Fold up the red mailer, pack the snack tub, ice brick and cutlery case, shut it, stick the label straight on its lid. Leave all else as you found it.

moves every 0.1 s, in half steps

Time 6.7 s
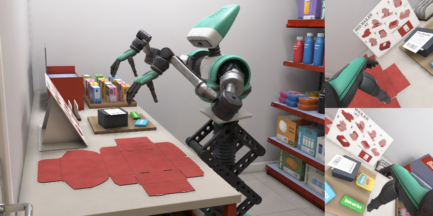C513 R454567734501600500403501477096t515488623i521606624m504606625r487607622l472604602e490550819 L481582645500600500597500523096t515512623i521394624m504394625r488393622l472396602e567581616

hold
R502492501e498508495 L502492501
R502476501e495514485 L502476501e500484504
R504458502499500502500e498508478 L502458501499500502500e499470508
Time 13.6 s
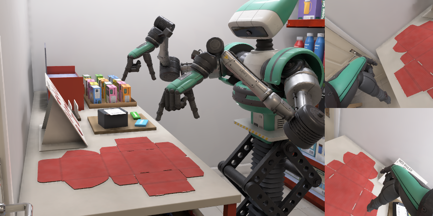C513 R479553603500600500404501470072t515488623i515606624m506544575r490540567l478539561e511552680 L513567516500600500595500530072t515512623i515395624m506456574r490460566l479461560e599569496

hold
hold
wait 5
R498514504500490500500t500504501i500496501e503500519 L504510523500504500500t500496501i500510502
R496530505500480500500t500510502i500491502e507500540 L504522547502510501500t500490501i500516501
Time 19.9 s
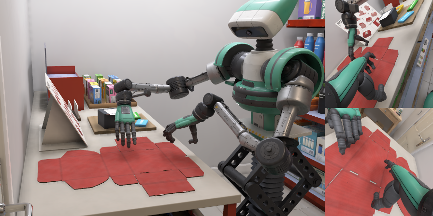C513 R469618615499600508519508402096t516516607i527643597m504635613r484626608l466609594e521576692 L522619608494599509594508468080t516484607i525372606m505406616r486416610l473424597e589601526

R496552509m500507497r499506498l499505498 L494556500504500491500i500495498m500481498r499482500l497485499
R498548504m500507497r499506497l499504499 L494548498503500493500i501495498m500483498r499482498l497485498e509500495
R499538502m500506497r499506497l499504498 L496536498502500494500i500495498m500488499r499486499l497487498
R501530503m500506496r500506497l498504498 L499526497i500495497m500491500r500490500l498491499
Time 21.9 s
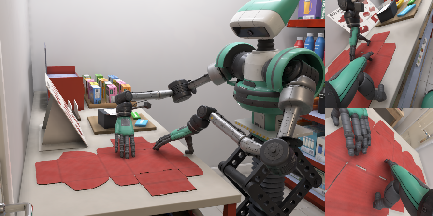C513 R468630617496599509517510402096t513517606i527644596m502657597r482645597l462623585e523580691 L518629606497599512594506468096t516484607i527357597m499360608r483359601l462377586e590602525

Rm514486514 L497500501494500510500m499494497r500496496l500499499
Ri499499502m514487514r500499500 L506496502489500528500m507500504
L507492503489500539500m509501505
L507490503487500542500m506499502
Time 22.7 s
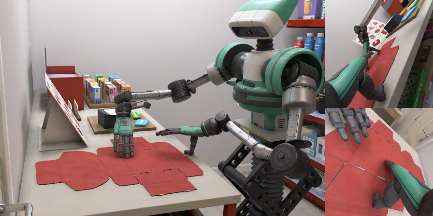C513 R467630616497600508516509402096t514517607i526643597m507656599r482644597l462624585e523580692 L518625607452587496582544464096t515484607i527357597m504349604r483355597l462376585e601605524

L500478500492500531500
L498476499492500525500m500499499
L493474497497500514500
L484472496
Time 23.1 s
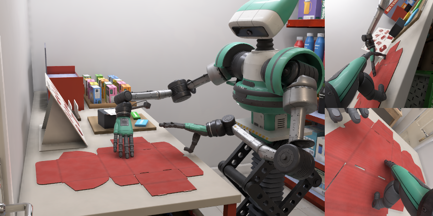C513 R467630616497600508515509402096t515517607i526643597m507656599r482644597l462624585e523580692 L518621606438578492574555461096t516484607i527357597m504347602r483355597l462376585e603605524

L477468493
L473466493500500500500
L467466491
L463472489501500498500
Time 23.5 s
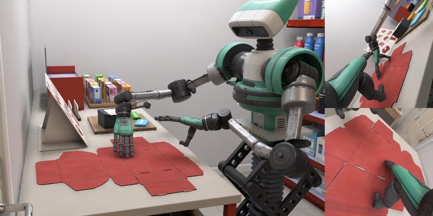C513 R467630616497600508515509402096t515517607i526643597m507656599r482644597l462624585e523580692 L512613605437577492573556462096t516484607i527357597m504347602r483355597l462376585e599604524

L459482485506504485500
L456492482516508472500e457470478
L449500466527510459500
L445506449533510455500
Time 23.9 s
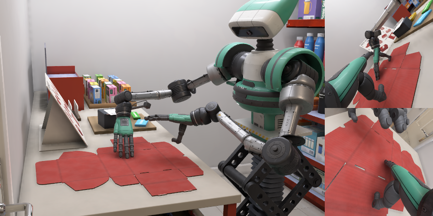C513 R467630616497600508515509402096t514517607i526643597m507656599r482644597l462624585e523580692 L504611601451587503581546463096t516484607i527357597m504347602r483355597l462376585e591598520

L449504440528506475500
L456502439515502495500
L464510444506500507500
L466514451504500510500
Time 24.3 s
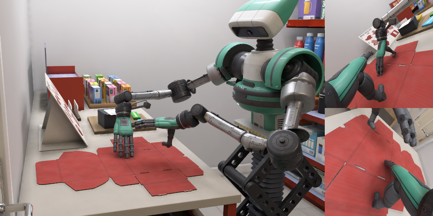C513 R467630616497600508515509402096t515517607i526643597m507656599r482644597l462624584e523580692 L495612590460590516584543467096t516484607i527357597m504347602r483355597l462376585e592591512

L472522469503500508500
L475526483503500508500
L481526494
L486522497502500505500
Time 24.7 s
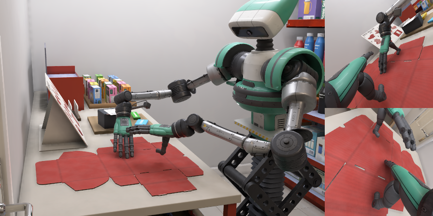C513 R467630616497600508515509402096t515517607i526643597m507656599r482644597l462624584e523580692 L490616585455588518581548468096t516484607i527357597m504347602r483355597l462376585e594592512

L493514497
L499504497
L518478499498498495500
L539458499496500488500
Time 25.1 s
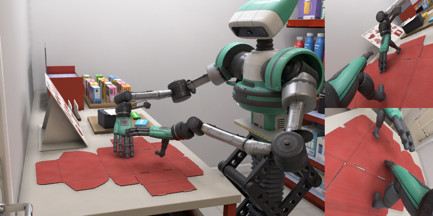C513 R467630616497600508515509402096t515517607i526643597m507656599r482644597l462624584e523580692 L490616585455587518581549468096t516484607i527357597m504347602r483355597l462376585e595592512

L559460498493508484500
L573478495493516484500
L580504483493524486500
L580524468493532486500
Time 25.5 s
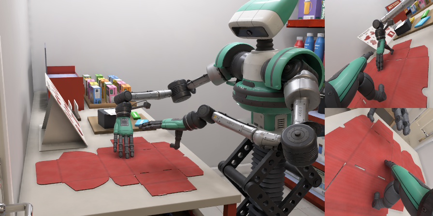C513 R467630616497600508515509402096t515517607i526643597m507656599r482644597l462624584e523580692 L505611583465592517582539458096t516484607i527357597m504347602r483355597l462376585e600584503

L571532447494536489500
L560530432497538492500
L546522430502534496500
L530514437506526502500
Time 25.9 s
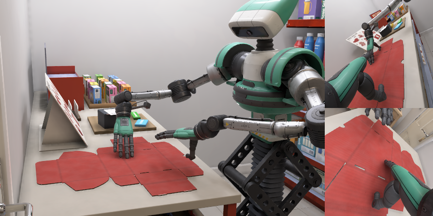C513 R467630616497600508515509402096t515517607i526643597m507656599r482644597l462624584e523580692 L519617572475594522570533437096t516484607i527357597m504347602r483355597l462376585e612566493

L522512446508520506500
L519512449510520506500
L519510454511520509500
L519506460514518512500
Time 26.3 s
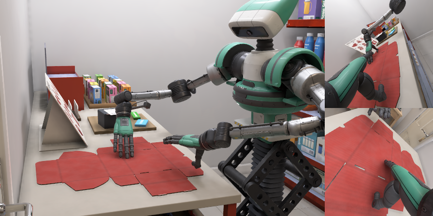C513 R467630616497600508515509402096t515517607i526643597m507656599r482644597l462624584e523580692 L524619562474591532558541430096t516484607i527357597m504347602r483355597l462376585e619561492

L510504476511512509500
hold
L498500499
hold
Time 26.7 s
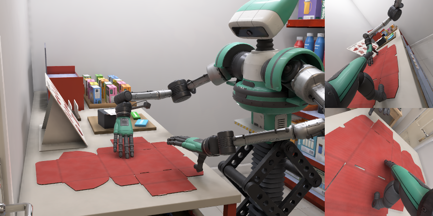C513 R467630616497600508515509402096t515517607i526643597m507656599r482644597l462624584e523580692 L526619559472588538553547429096t516484607i527357597m504347602r483355597l462376585e622561492

L498500499
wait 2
L496500500
hold
L496502500
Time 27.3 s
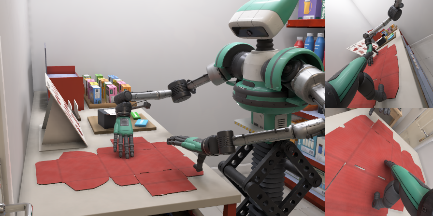C513 R467630616497600508515509402096t515517607i526643597m507656599r482644597l462624584e523580692 L525619559472588538553547429096t516484607i527357597m504347602r483355597l462376585e622561492

hold
hold
hold
L505498519495492496500
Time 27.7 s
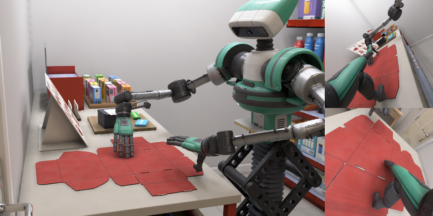C513 R467630616497600508515509402096t515517607i526643597m507656599r482644597l462624584e523580692 L525619559472588537553547429096t516484607i527357597m504347602r483355597l462376585e621561492

L510496539492484493500
L513492548492480493500
L510492543494482493500
L509492541494486493500
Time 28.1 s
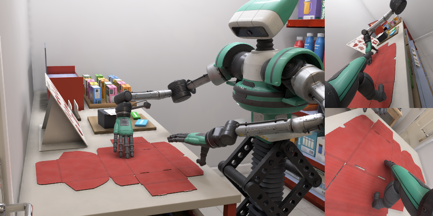C513 R467630616497600508516509402096t515517607i526643597m507656599r482644597l462624584e523580692 L528618568473592529564540435096t516484607i527357597m504347602r483355597l462376585e620558491

L508494538496486494500
L506496537496486494500
L505494536496486494500
L503494536493484495500
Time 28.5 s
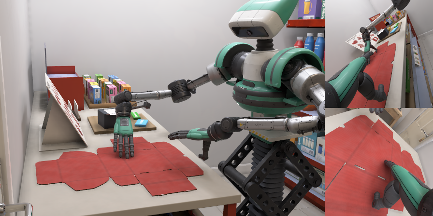C513 R467630616497600508515509402096t515517607i526643597m507656599r482644597l462624584e523580692 L530617576474594523572535440096t516484607i527357597m504347602r483355597l462376585e618562492

L494502556492478488500
L480510587492468482500
L464516604492464477500
L457520605495464476500
